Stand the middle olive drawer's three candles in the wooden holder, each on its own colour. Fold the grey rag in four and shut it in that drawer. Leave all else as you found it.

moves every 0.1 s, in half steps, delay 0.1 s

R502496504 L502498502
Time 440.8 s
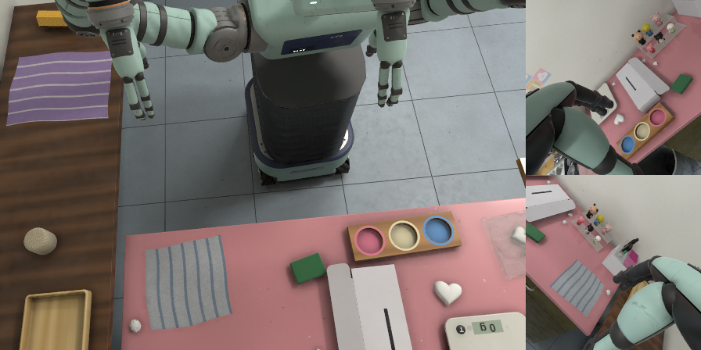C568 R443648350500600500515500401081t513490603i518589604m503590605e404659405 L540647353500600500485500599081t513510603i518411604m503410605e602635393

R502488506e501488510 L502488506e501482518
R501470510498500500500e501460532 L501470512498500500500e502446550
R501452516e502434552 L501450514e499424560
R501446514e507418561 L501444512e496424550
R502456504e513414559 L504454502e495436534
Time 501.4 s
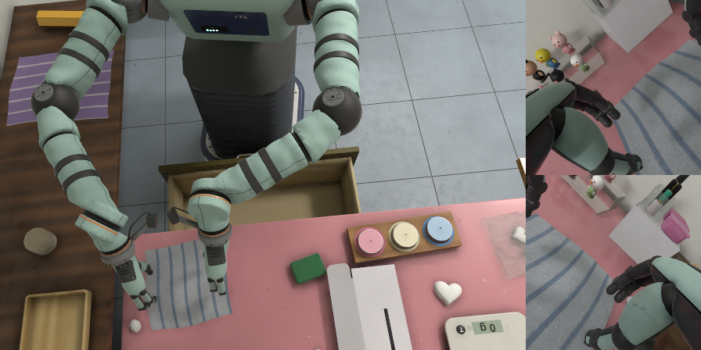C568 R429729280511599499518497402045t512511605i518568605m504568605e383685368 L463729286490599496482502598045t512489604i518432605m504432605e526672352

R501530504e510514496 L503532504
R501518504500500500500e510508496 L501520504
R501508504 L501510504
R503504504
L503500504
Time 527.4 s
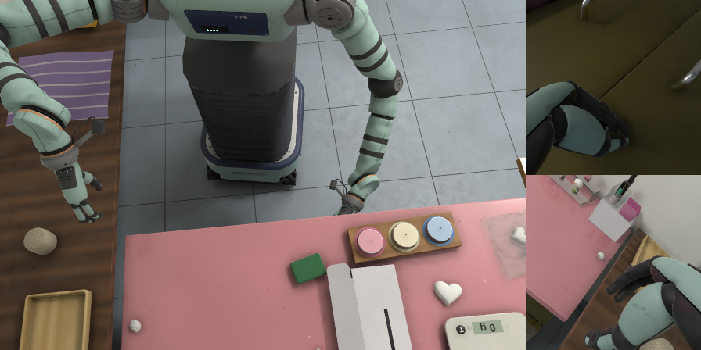C568 R405700318511599501509500400046t513510605i518568605m504568605e350664398 L533802318464570439536571561000t513465604i517457605m504461604e572745415

L502496475
L500496486
hold
hold
L501498518t500496499i500502500
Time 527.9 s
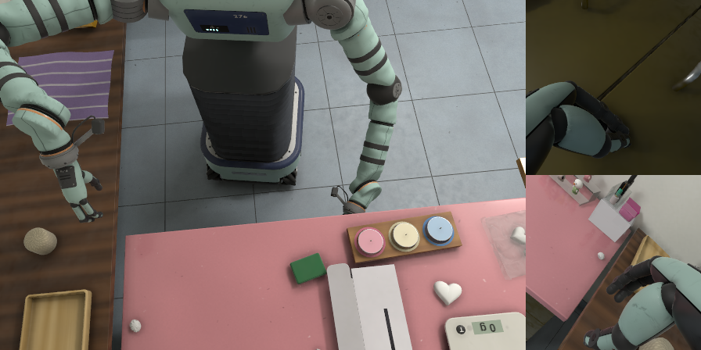C568 R405700319511599501509500400046t513510605i518568605m504568605e350664398 L534801314465570438536571561000t513466605i517457605m504464603e571745412

L498498541t500502500i501496501m499489503
L494492564t499514500i501486501m499482502
L494482578t500522500i501480500m500478502
L493478584t500519500i500482499m500486499
L494480580m500488499
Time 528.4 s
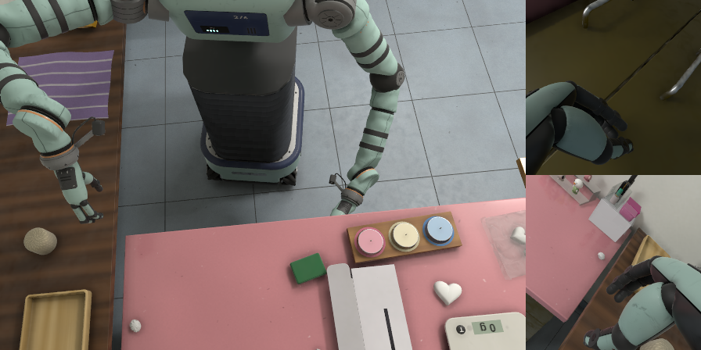C568 R406700318511599501509500400046t513510605i518568605m504568605e350664398 L533799329465571439536571561024t513479605i518442606m503442606e575745430

L496484563i499495499m500494499
L495488545
L498494525i500499500
hold
hold
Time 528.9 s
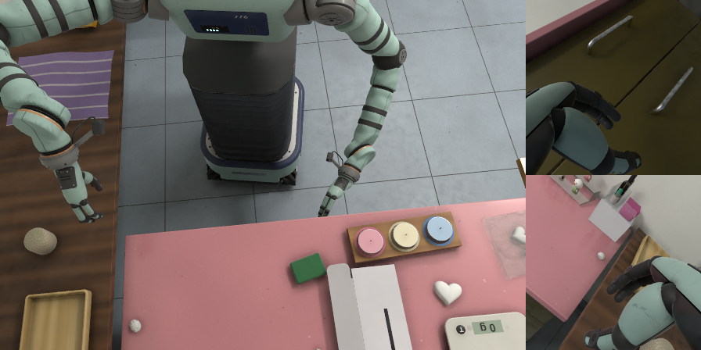C568 R405700318511599501509500400046t513510605i518568605m504568605e350664398 L531797341465571439536571561040t513487604i518435605m503435605e577744439

hold
hold
hold
L498496502
hold
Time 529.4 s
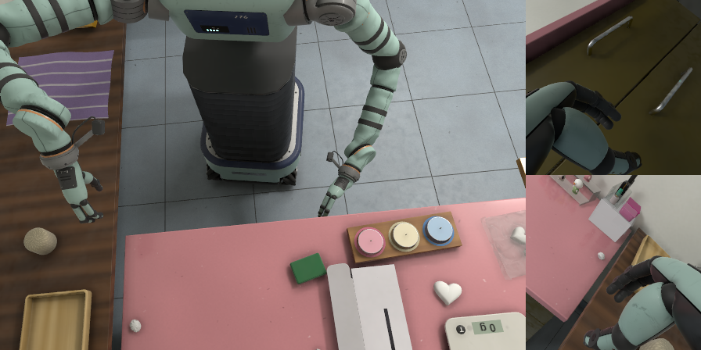C568 R406700318511599501509500400046t513510605i518568605m504568605e350664398 L531797341465571439536571561040t513487605i518435605m503435605e577744439

hold
hold
hold
hold
hold
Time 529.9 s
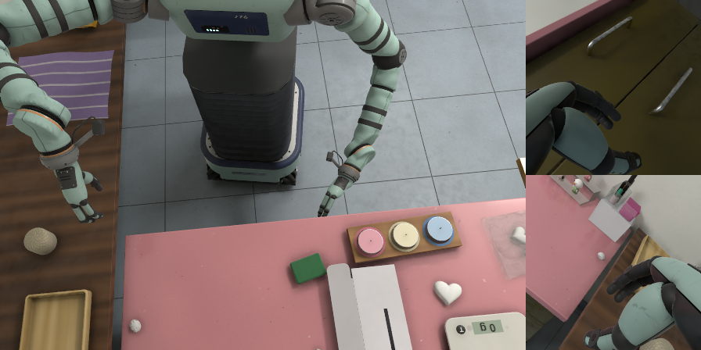C568 R406700318511599501509500400046t513510605i518568605m504568605e350664398 L531797341465571439536571561040t513487605i518435605m503435605e577744439

done
